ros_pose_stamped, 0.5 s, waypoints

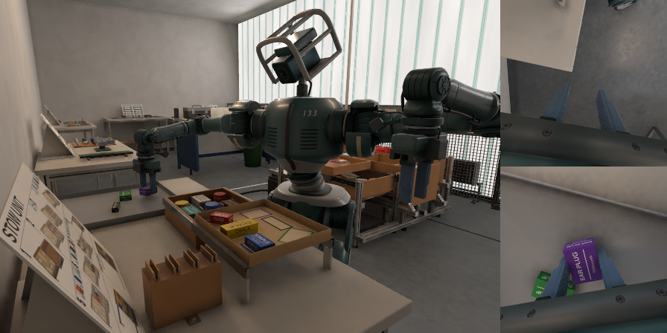R 227 -565 820, -1 0 -100, 4 100 0, 41. L 401 371 984, 0 0 -100, -88 48 0, 40. Base. Camera 1072 376 1169, -85 -48 -21, -49 87 -1
right_pose: {position: {x: 0.2273, y: -0.5652, z: 0.8196}, orientation: {x: -0.019, y: -1.000, z: 0.002, w: 0.003}}
right_gripper: {position: 0.0405}
left_pose: {position: {x: 0.4012, y: 0.3713, z: 0.9838}, orientation: {x: 0.510, y: -0.860, z: 0.001, w: 0.001}}
left_gripper: {position: 0.0403}
base: {forward: 0.0000, left: 0.0000, turn_left: 0.000}

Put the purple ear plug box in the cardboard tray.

right_pose: {position: {x: 0.2516, y: -0.4679, z: 0.8994}, orientation: {x: -0.022, y: -1.000, z: 0.001, w: 0.004}}
right_gripper: {position: 0.0346}
left_pose: {position: {x: 0.4012, y: 0.3717, z: 0.9832}, orientation: {x: 0.516, y: -0.856, z: 0.005, w: 0.003}}
base: {forward: -0.0002, left: -0.0004, turn_left: 0.000}
